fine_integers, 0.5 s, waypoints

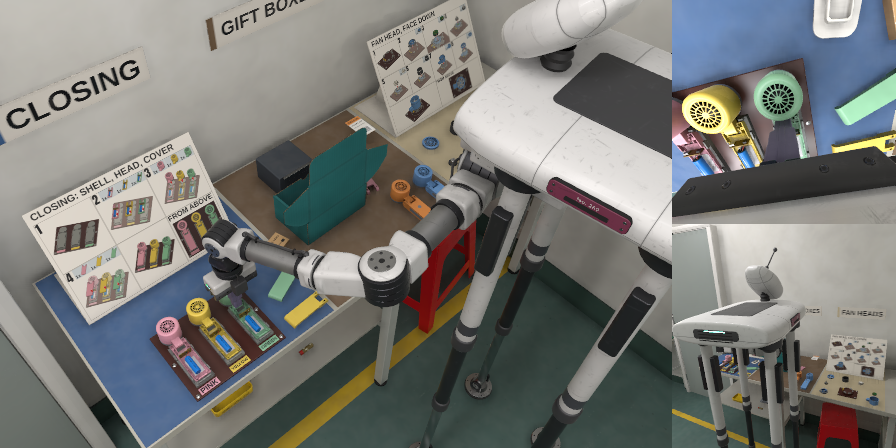R 557 478 47, -4 1 -100, -13 -99 0, 0. Base. Camera -152 931 1283, 43 -49 -76, -74 -67 1
55686,47845,4748,-31282,2051,646,0,0,0,0

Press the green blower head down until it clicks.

55664,47415,4631,-31330,2088,396,0,12,-24,0
